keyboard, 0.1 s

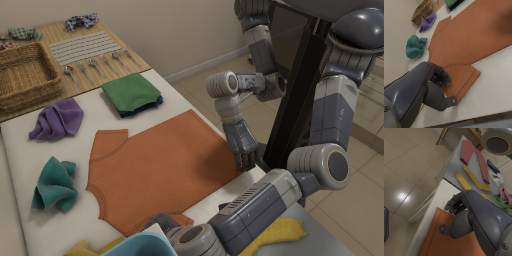R 149 603 463, 0 100 0, 51 0 -86, 36, tips 15 21 125, 21 72 126, 4 72 125, -12 73 122, -28 75 109. L -56 603 219, 0 100 1, 70 0 -71, 36, tips 15 -22 125, 21 -72 126, 4 -72 125, -12 -73 122, -28 -74 109. Base. Camera 1415, 0 71 70, 100 0 0

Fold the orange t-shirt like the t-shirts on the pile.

R> a1 f5 w1 x1 L> a1 f5
